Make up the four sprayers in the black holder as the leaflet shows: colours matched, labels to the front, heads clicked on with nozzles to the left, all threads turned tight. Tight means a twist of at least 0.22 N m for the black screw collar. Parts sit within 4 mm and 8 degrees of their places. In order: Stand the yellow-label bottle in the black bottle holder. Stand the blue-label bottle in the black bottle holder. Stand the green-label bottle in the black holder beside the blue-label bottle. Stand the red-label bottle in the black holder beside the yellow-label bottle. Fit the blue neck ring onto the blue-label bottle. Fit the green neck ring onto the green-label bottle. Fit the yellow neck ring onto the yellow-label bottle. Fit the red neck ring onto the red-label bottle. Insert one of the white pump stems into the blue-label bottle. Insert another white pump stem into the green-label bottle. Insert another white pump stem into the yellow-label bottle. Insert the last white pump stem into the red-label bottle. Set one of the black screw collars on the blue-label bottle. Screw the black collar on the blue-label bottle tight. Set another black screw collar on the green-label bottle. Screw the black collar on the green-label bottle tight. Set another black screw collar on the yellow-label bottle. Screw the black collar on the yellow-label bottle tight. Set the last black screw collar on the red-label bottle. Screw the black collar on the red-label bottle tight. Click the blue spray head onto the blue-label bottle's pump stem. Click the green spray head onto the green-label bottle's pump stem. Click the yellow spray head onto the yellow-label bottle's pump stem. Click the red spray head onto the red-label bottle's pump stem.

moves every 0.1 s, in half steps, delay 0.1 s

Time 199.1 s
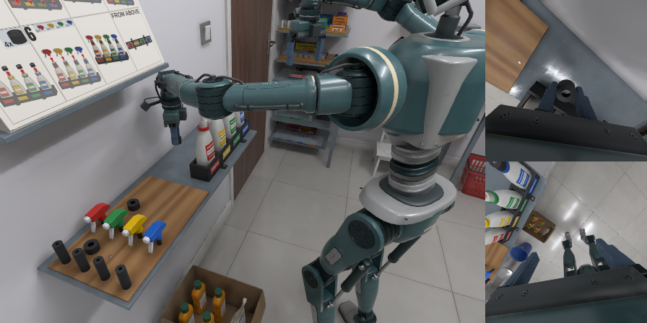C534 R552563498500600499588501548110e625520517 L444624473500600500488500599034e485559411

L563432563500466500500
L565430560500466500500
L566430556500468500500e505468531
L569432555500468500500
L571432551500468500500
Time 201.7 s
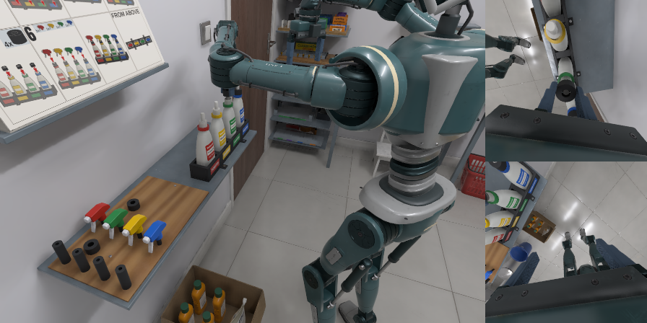C534 R552563498500600499588501548110e625520517 L487597508500600499430500571034e491549433

L500518500
hold
L500508500500502500500
hold
hold
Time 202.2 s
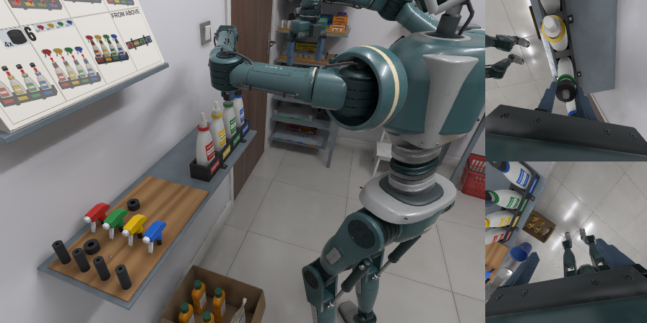C534 R552563498500600499588501548110e625520517 L487599508500600501430499572034e491551433

L499500497
L499492497
hold
L500494500
hold
hold
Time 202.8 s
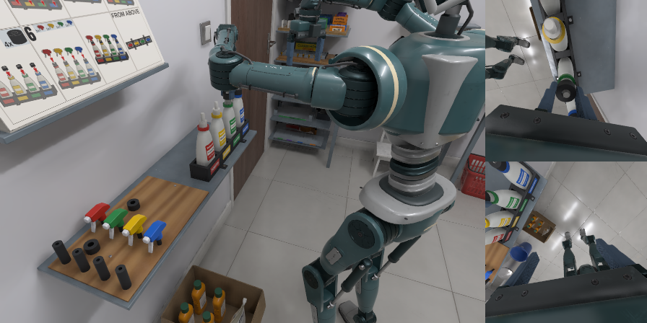C534 R552563498500600499588501548110e625520517 L487598507500600500430500572034e491550433

hold
hold
L501508503500498500500
L503514504
L504512502
L502504501
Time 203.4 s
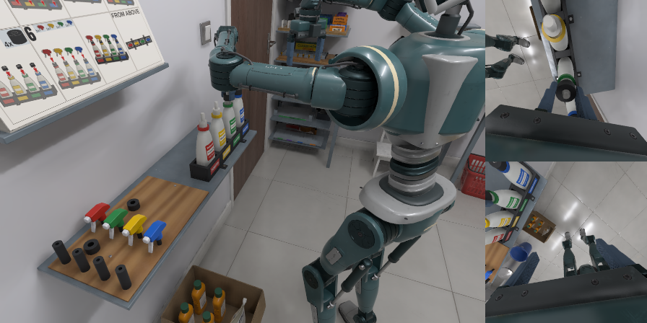C534 R552563498500600499588501548110e625520517 L488600508500600500430500571034e491551433

hold
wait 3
L501500503
hold
hold
hold
